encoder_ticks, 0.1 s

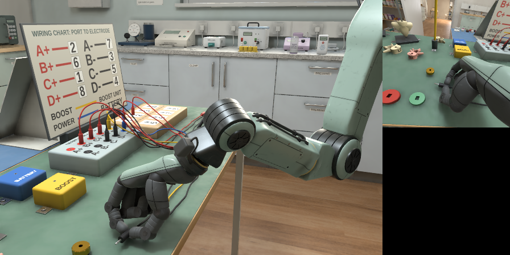R joints -54 14 104 -26 -80 74, 498 452 726, 12 45 -89, 96 -26 0, 0, tips 24 42 128, 26 66 130, 8 54 76, -14 51 68. Torso joints 462. Base. Camera 235 881 1084, 31 -90 -30, -94 -33 1
1435,2202,3233,1753,1132,2891,0,24,42,128,26,66,130,8,54,76,-14,51,68,462,0,0,2048

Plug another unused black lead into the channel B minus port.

1449,2226,3291,1755,1058,2825,0,23,47,126,25,61,128,8,54,76,-14,51,68,463,0,0,2048
